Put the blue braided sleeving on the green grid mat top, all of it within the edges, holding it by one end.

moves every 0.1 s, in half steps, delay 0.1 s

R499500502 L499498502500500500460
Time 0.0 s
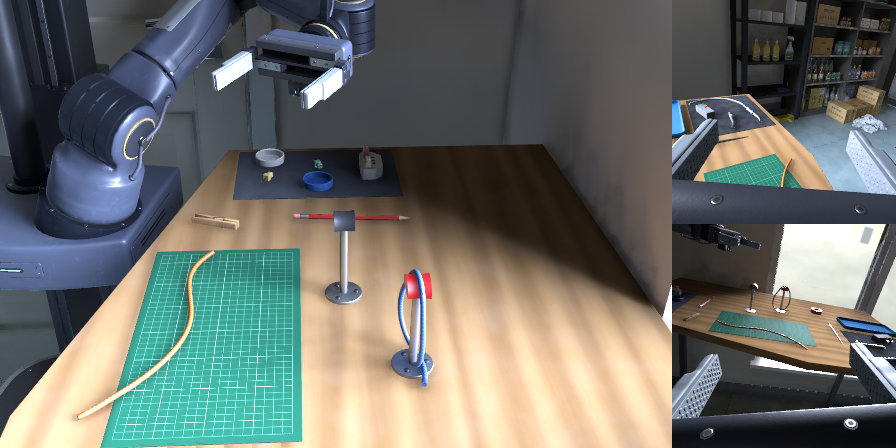C531 R336596422600507495497472404110e281546488 L480579450453507412412499547110e465572567

L506508487504492501460
L514524465512478502460
L522534450516468503500
L524534447517464501500
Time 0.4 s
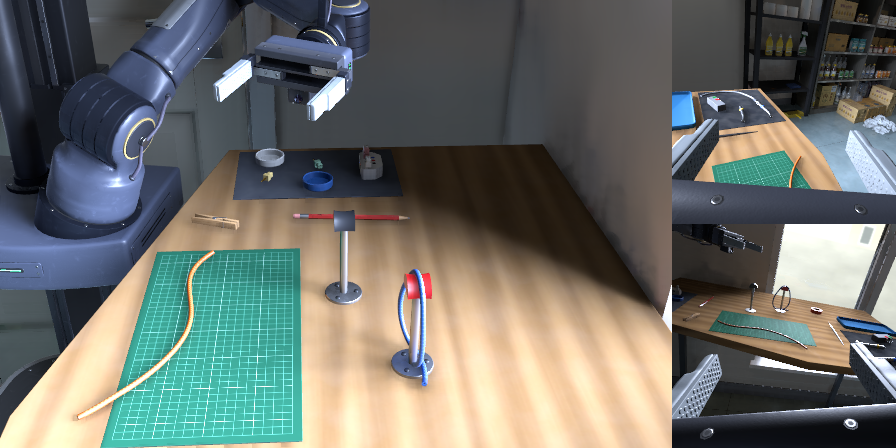C531 R336596422600507495497472404110e281546488 L482582445461511408408496538102e464570566

L526534451517462501460
L525534453517462501460
L524532457516464503460
L524532457517464501460
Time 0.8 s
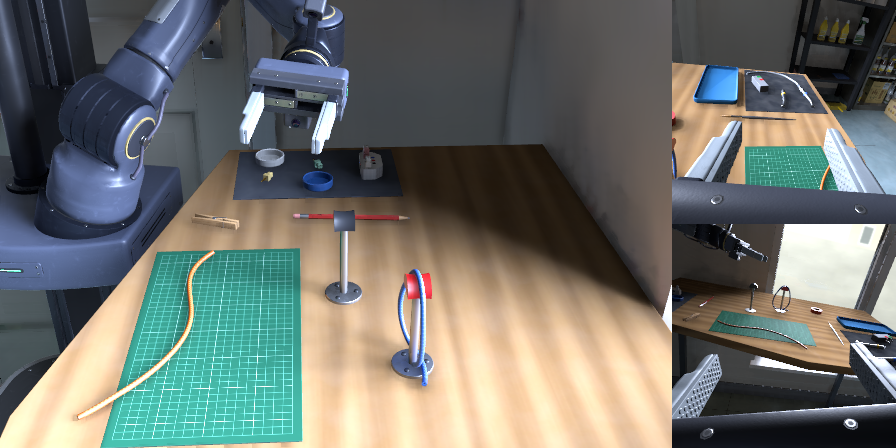C531 R336596422600507495497472404110e281546488 L487589435486522404401492513070e461561561

L524532460517464501460
R499498502 L522532461519462503462
L523530464517464504500
L523528464517464501500
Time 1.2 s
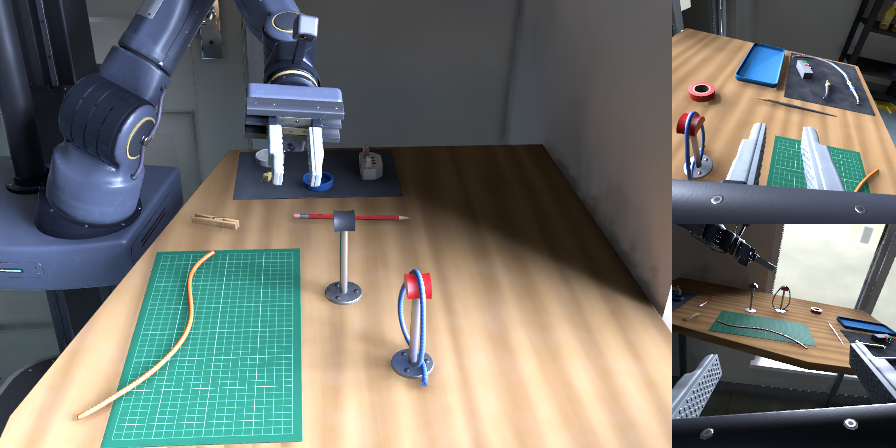C531 R336596422600507495497472404110e281546488 L492596426510534407402490486030e460552552

L521530463517464501500
L520530464517464501500
L521528466516464503500
L522526469517464501500
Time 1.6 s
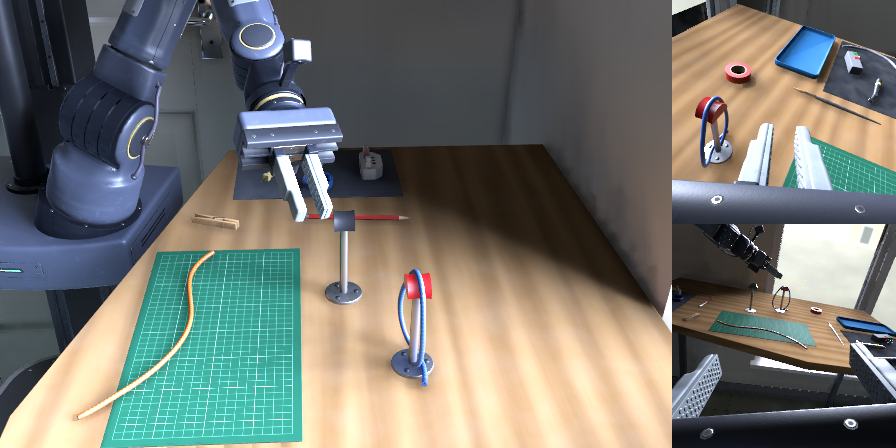C531 R336596422600507495497472404110e281546488 L497603419531545417408491461018e456541536

L522526469517466501500
L520528470516466500500
L519530472514466502500
L519530472516466503500
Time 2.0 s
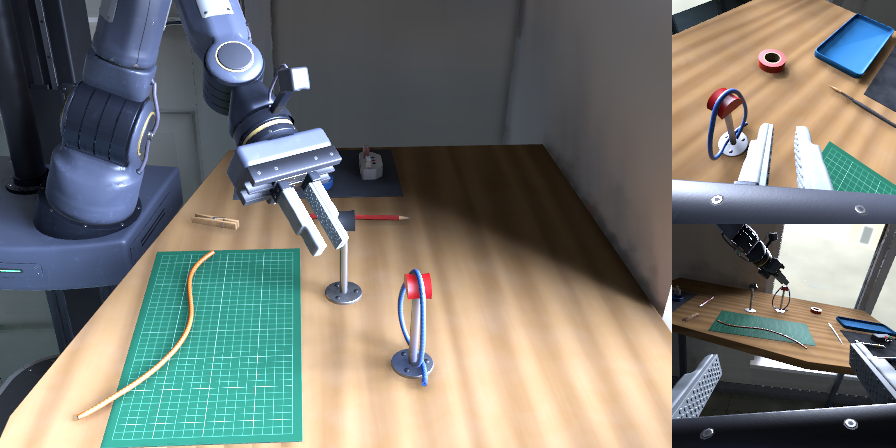C531 R336596422600507495497472404110e281546488 L501608412550555433421496439018e447533514

L521530473517466504500
L519528474519466503500
L519528477517464501500
L521528478517464501500
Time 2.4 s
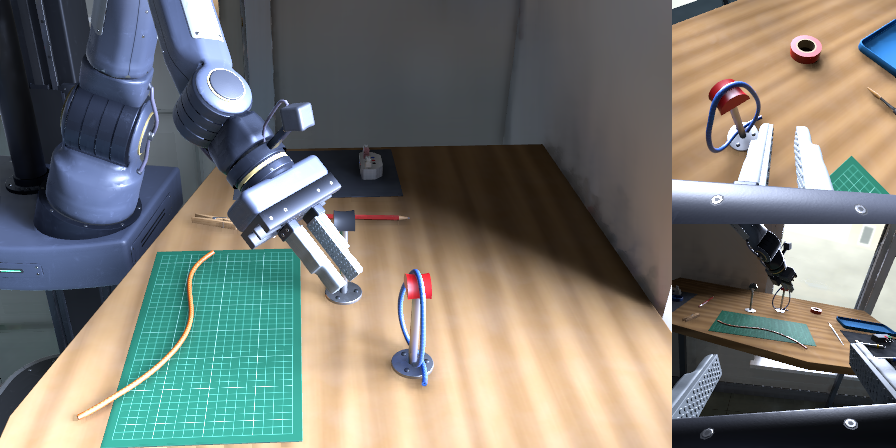C531 R336596422600507495497472404110e281546488 L505615406562563454438504421018e446534496

L523530480516464503500e496526412
L523530483516464503500
L523530485517464501500
L522530490517466501500
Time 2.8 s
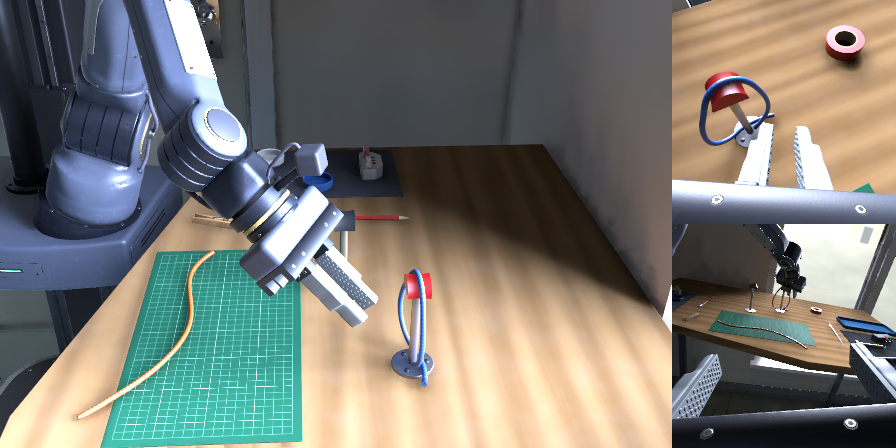C531 R336596422600507495497472404110e281546488 L510622401570569479460513409018e444539478

L525532495519466503500
L526530501517466501500
L525528505517468501500
L522524508514472502500
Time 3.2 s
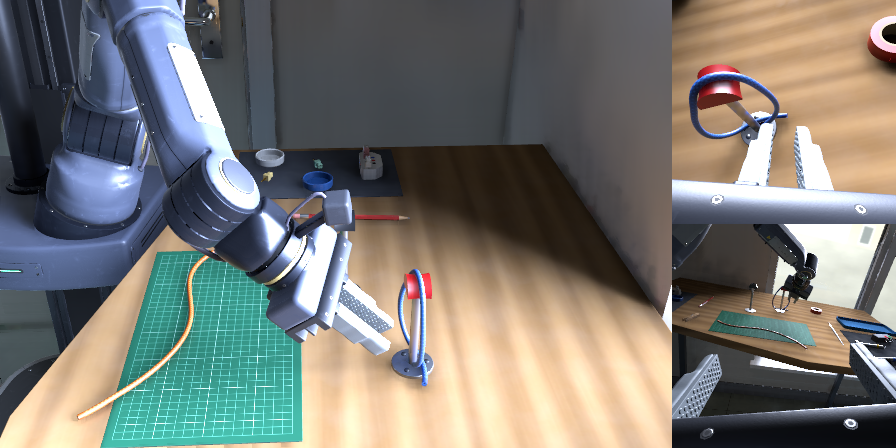C531 R336596422600507495497472404110e281546488 L515628400570571506483525405018e444548461

L515516507509480502500
hold
hold
hold
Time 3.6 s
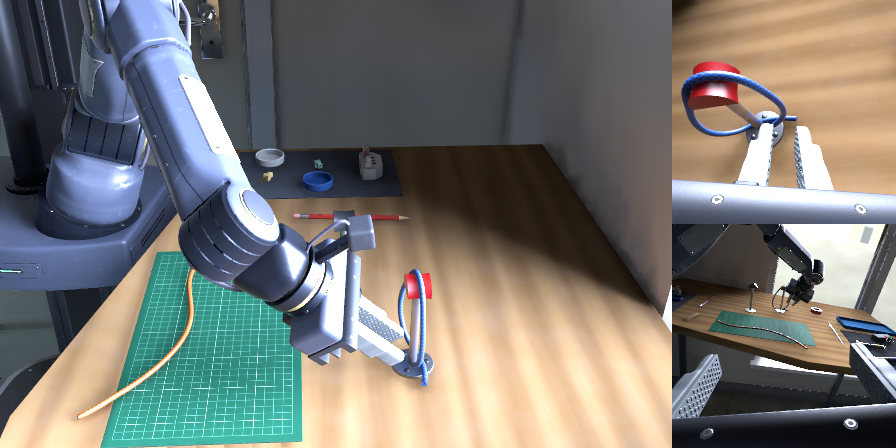C531 R336596422600507495497472404110e281546489 L518632401568571518494530405018e446555454

hold
hold
L500498503
L499496504
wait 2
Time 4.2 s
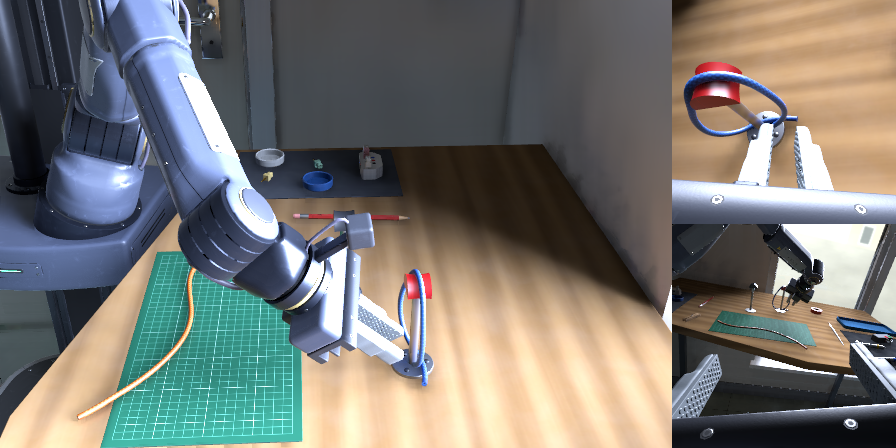C531 R336596422600507495497472404110e281546488 L518631401568571518494530405018e446555454

hold
L515514505
L529530509
L536536510
L532530509
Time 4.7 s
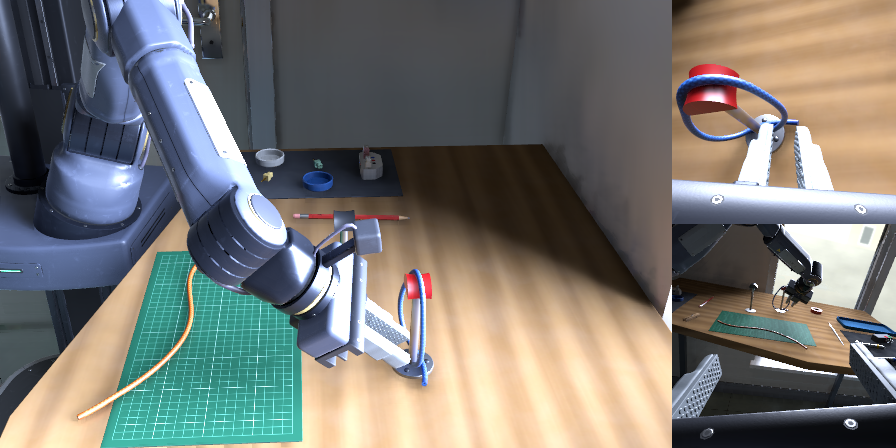C531 R336596422600507495497472404110e281546488 L520634402568571518494530405018e447557453

L523520507
L515514507
L507506504
L502502504
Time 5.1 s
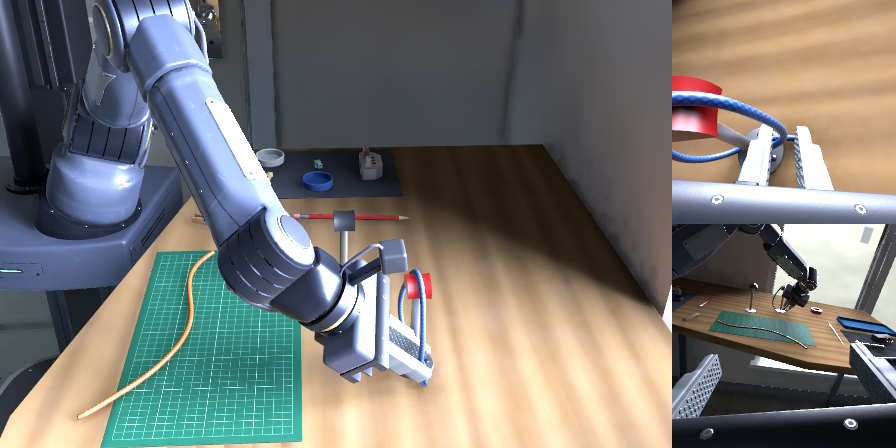C531 R336596422600507495497472404110e281546488 L526639403568571518493530405018e450560452

hold
hold
L499498502500500497482
hold
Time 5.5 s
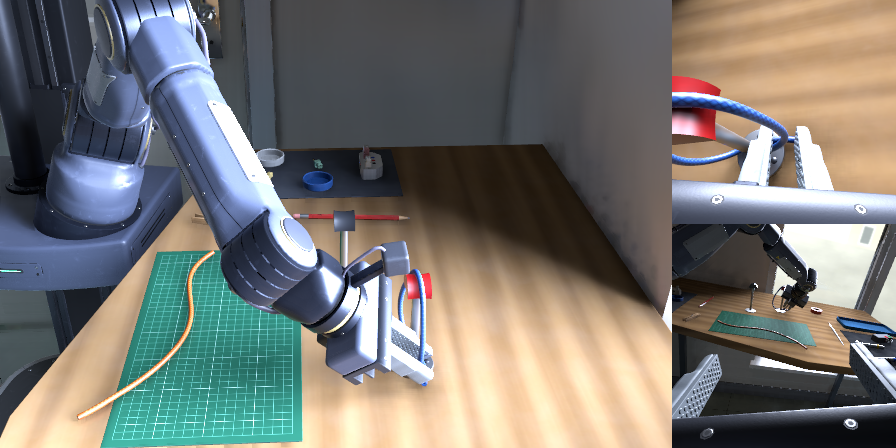C531 R336596422600507495497472404110e281546488 L526640403568571518494530405018e450560452

L499498502
hold
hold
hold
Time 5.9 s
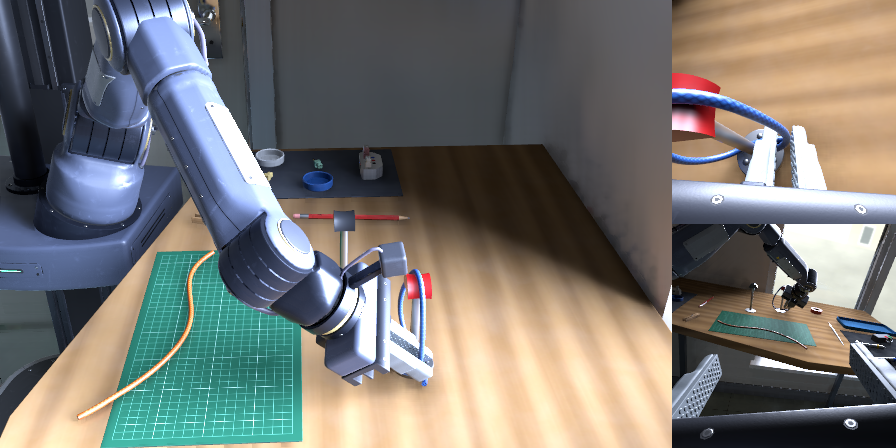C531 R336596422600507495497472404110e281546488 L526640403569570518494530405005e450560451

L500494500499502502500
L499476483496508505500
L496452468493514505500
L493422462492516506500
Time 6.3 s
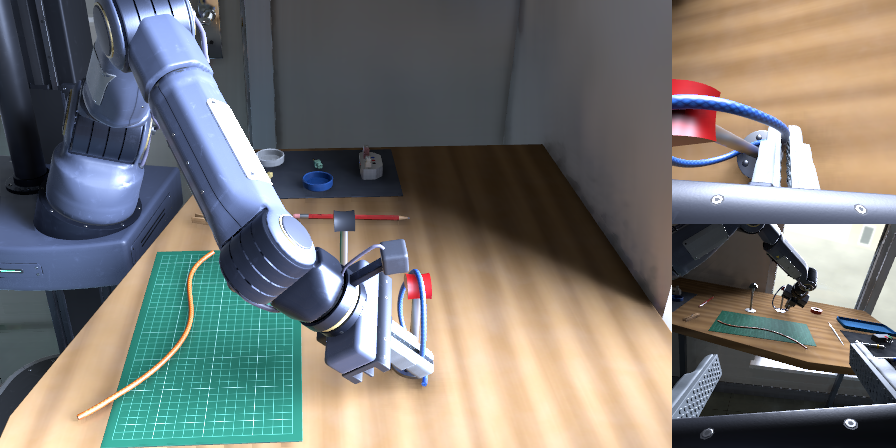C531 R336596422600507495497472404110e281546488 L526638402568571515491529405005e450559452

L490400468491516508500
L488386480491516508500
L483386489489516507500
L478384495489518507500
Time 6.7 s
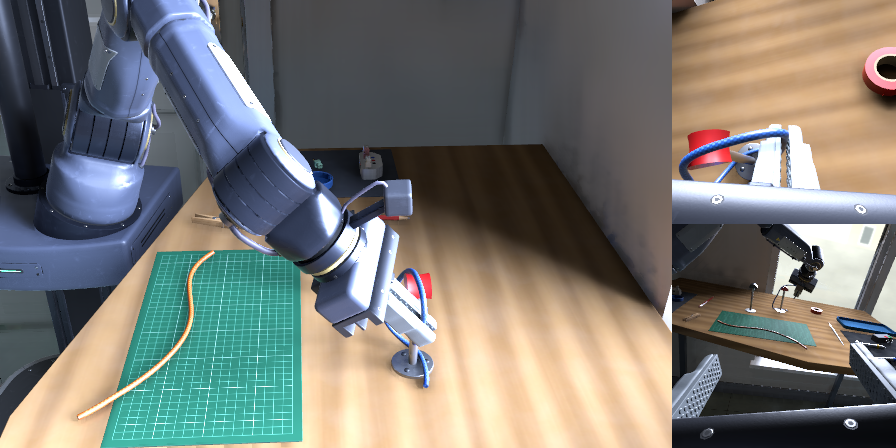C531 R336596422600507495497472404110e281546488 L525620395566575503479522405005e451553460

L474386499491518508500
L469386502492516506500
L462390504492516506500
L452392507492514506500
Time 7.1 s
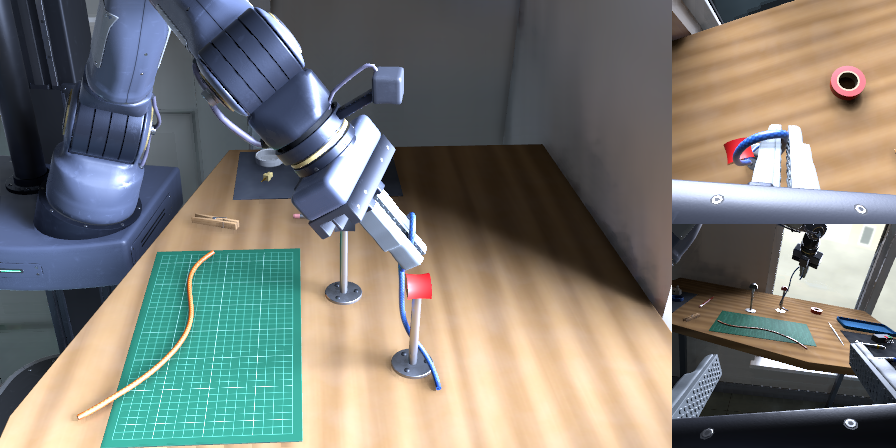C531 R336596422600507495498472404110e281546488 L520597394562578490467515407005e450544471

L446396511494512508500
L433406511496510507500
L423416510498508509500
L404436508499506507500
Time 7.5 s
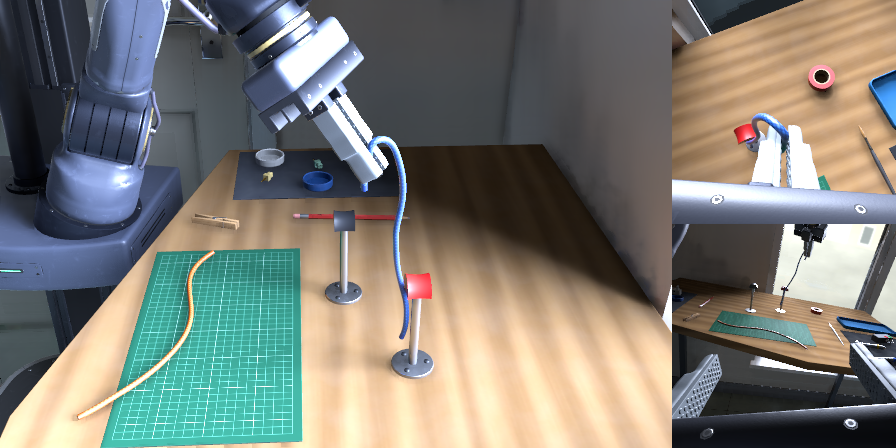C531 R336596422600507495498472404110e281546488 L509576396557580481458509410005e448539480

L397464507499506507500
L392502503499506507500
L402538501498506509500
L422566496499506507500
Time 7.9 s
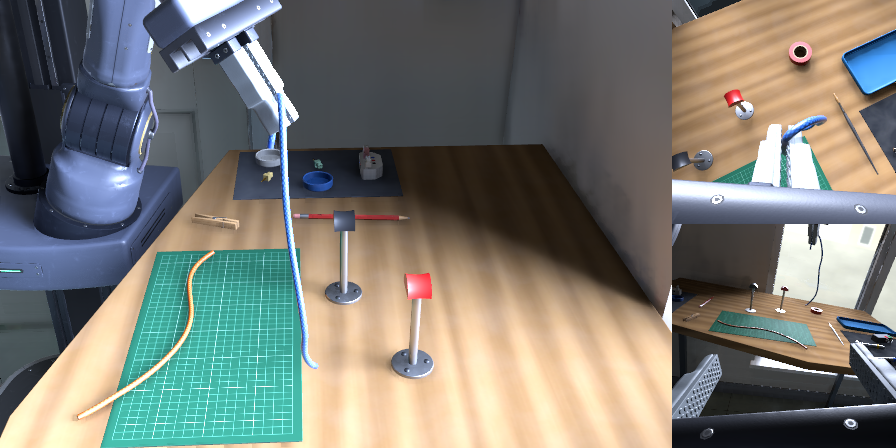C531 R336596422600507495498472404110e281546488 L488568397551583478453505412005e445536485

L446576496499506510500
L466576497499508510500
L483564499498506509500
L492536501499504504500
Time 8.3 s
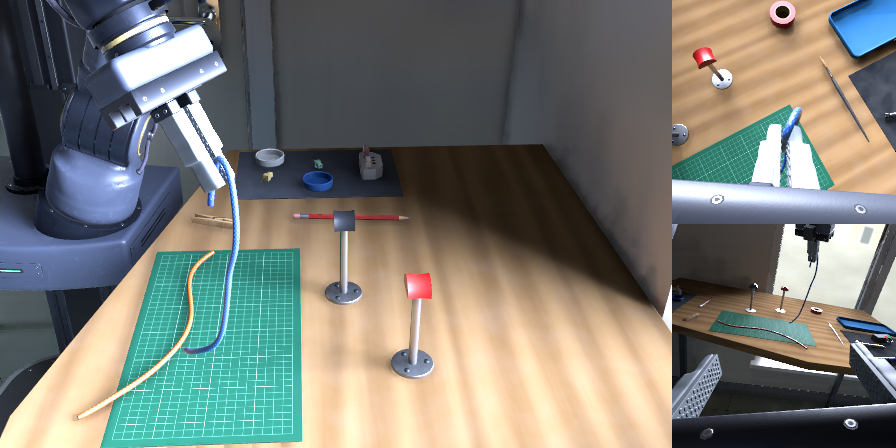C531 R336596422600507495497472404110e281546488 L476582395545585475449502414005e445535489

hold
L499500502
hold
hold
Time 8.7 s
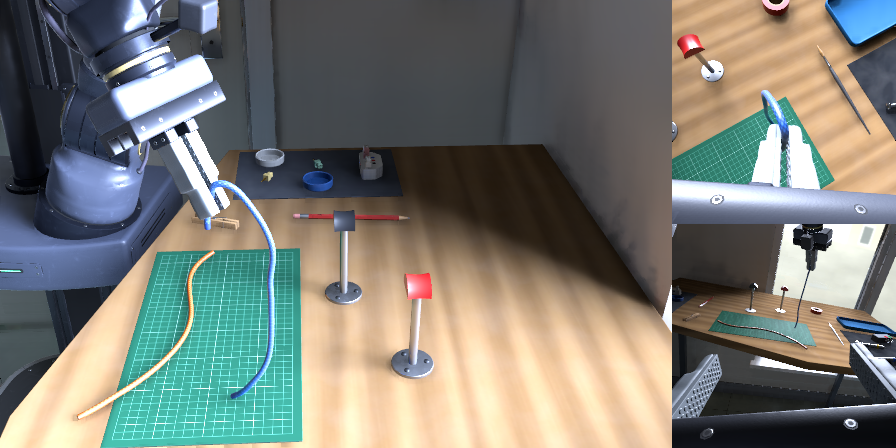C531 R336596422600507495497472404110e281546488 L475587395543586474447501415005e445535489

hold
hold
hold
hold
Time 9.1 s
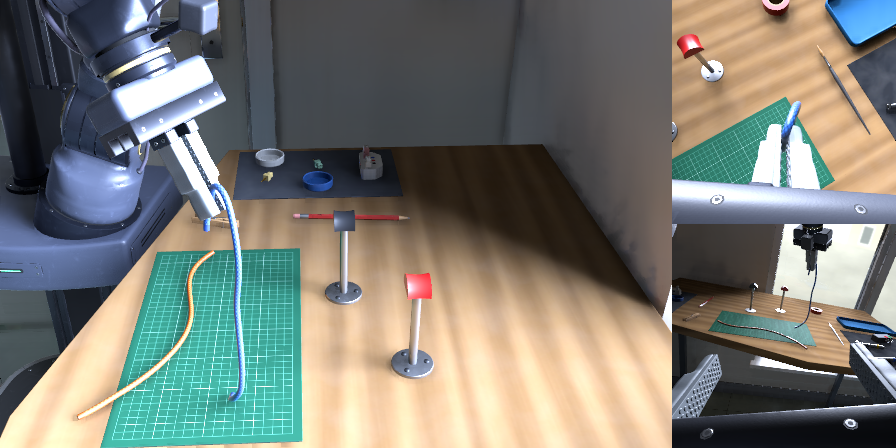C531 R336596422600507495497472404110e281546488 L475587395543586474447501415005e445535489

hold
hold
hold
hold
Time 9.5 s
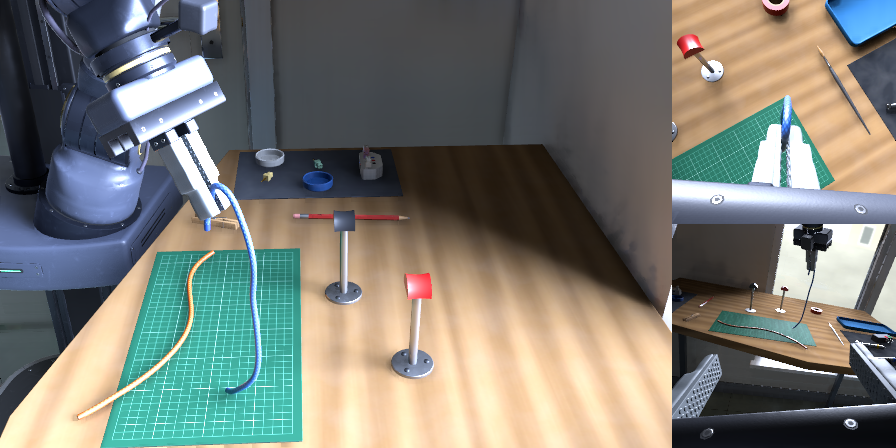C531 R336596422600507495497472404110e281546488 L475587395543586474447501415005e445535489

hold
hold
hold
hold
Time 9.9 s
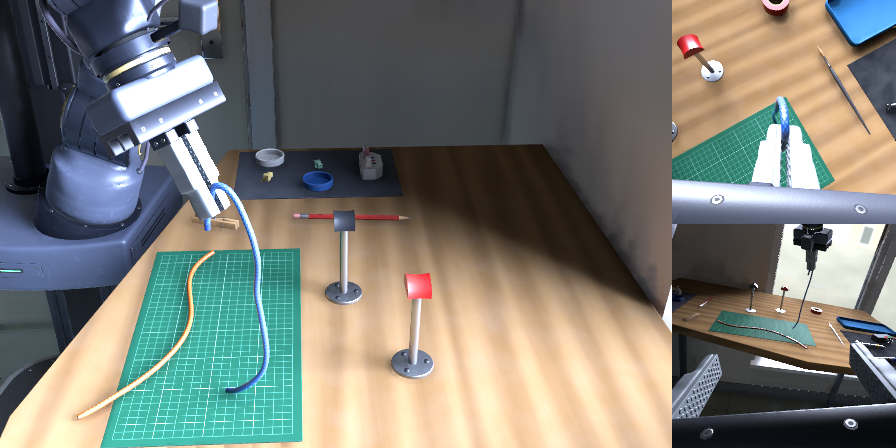C531 R336596422600507495497472404110e281546488 L475587395543586474447501415005e445535489

hold
hold
hold
L499520520500502500500
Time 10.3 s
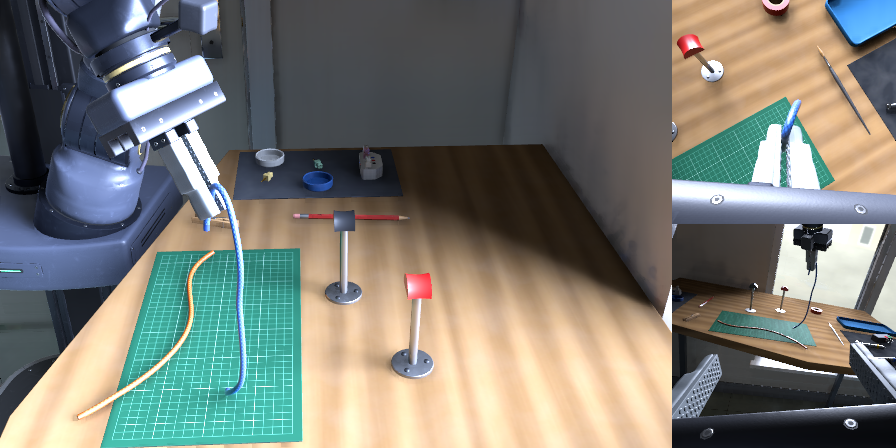C531 R336596422600507495497472404110e281546488 L475587395543586474447501415005e445535489

L499544541502504501500
L498564561500506503500
L496570570500506503500
L496572575500506503500
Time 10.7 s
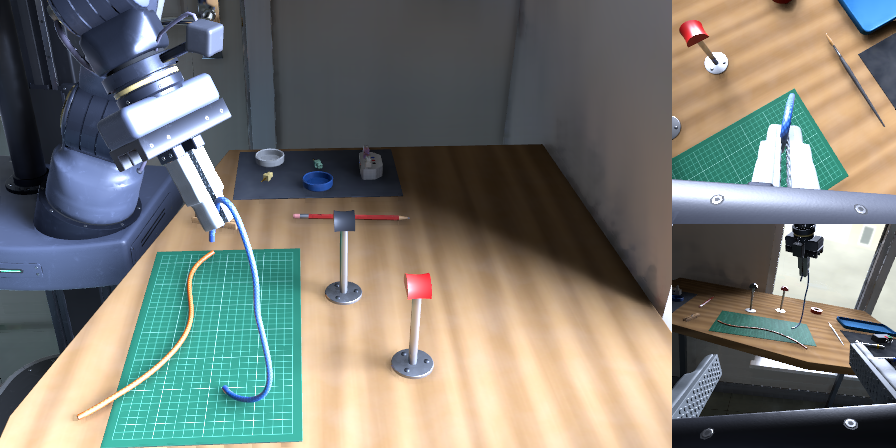C531 R336596422600507495498472404110e281546488 L474595402542587473445501417005e446534496

L496570575503506503500
L495570580503506503500
L495570580503506503500
L495566580500504503500
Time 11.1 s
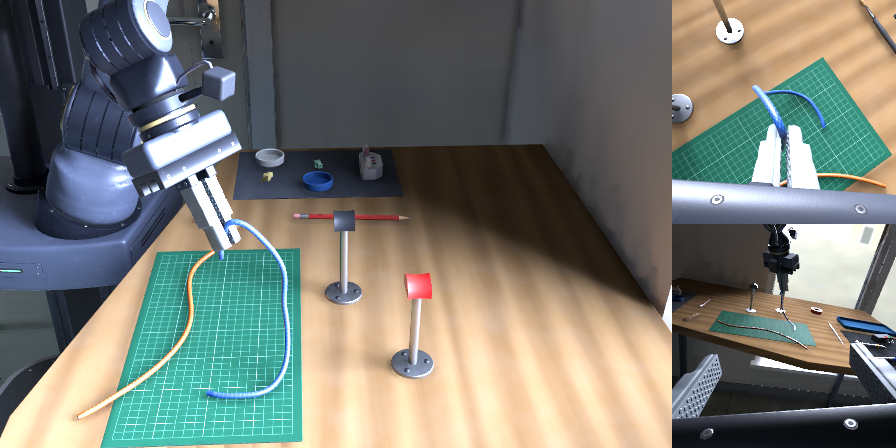C531 R336596422600507495498472404110e281546488 L473610417540587472441501419005e446533508

L492566580500506503500
L491564582502506501500
L491564582503506503500e501504543
L490564583503506503500
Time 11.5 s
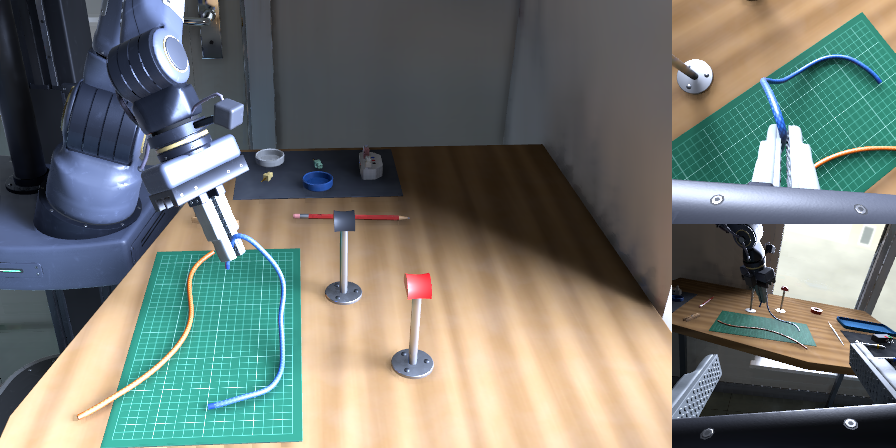C531 R336596422600507495498472404110e281546488 L472624433537588471438500421005e446533518

L486564581502506504500
L486558572502506501500
L485546558502504501500
L487532539502504501500
